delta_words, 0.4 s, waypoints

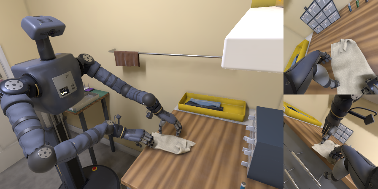R -28 633 694, 44 90 5, 89 -43 -14, 54, tips 15 12 124, 22 81 125, 4 81 125, -12 82 121, -27 84 109. L 102 607 739, 0 100 3, -98 -1 21, 76, tips 15 -1 124, 21 -92 125, 4 -92 125, -13 -93 122, -27 -94 107. Base. Camera 768, -4 44 90, 100 8 0

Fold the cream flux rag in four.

R down 2 tipaway 0 close 1t500500500i500500500m500499500r500500500l500499500 L down 12 ccw 1 open 3t500501500i500499500m500499500r500500500l500499500 B500500500
